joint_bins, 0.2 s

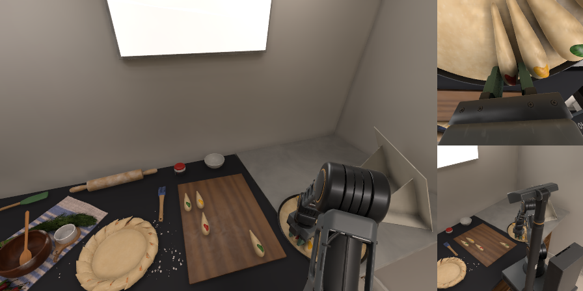R joints 26 39 109 1 33 41, 450 -190 23, 0 1 -100, -92 -38 0, 31. Torso joints 590. Base. Camera 29 158 739, 84 -8 -54, -9 -100 0

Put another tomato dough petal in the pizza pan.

128 128 128 128 128 128 93 128 128 128 128
